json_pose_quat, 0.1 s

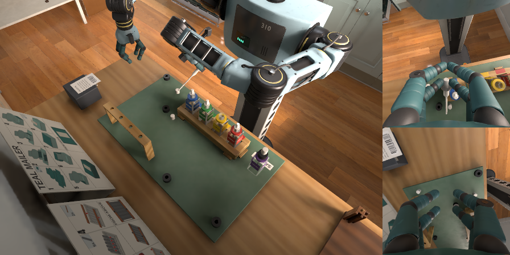R 409 -363 1025, 0 0 -100, -97 26 0, 24, tips 18 -20 131, 19 20 131, -19 20 131, -19 -20 131. L 258 -110 1057, -57 4 -82, 21 97 -9, 0, tips 18 7 131, 19 -5 131, -19 -12 131, -19 12 131. Base. Camera 793 360 1659, -40 -40 -83, -71 70 1
{"right": {"position": [0.409, -0.363, 1.025], "rotation": [0.001, -0.610, 0.793, 0.001], "gripper": 0.024, "thumb": [0.018, -0.020, 0.131], "index": [0.019, 0.020, 0.131], "middle": [-0.019, 0.020, 0.131], "ring": [-0.019, -0.020, 0.131]}, "left": {"position": [0.258, -0.110, 1.057], "rotation": [0.298, -0.115, -0.948, 0.014], "gripper": 0.000, "thumb": [0.018, 0.007, 0.131], "index": [0.019, -0.005, 0.131], "middle": [-0.019, -0.012, 0.131], "ring": [-0.019, 0.012, 0.131]}, "base": [0.000, 0.000, 0.000]}

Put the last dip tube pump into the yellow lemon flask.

{"right": {"position": [0.409, -0.363, 1.026], "index": [0.019, 0.021, 0.131], "middle": [-0.019, 0.019, 0.131]}, "left": {"position": [0.280, -0.056, 1.106], "rotation": [0.453, -0.021, -0.891, 0.019], "thumb": [0.018, 0.005, 0.129], "index": [0.019, 0.000, 0.129], "middle": [-0.019, -0.007, 0.129], "ring": [-0.019, 0.007, 0.129]}}
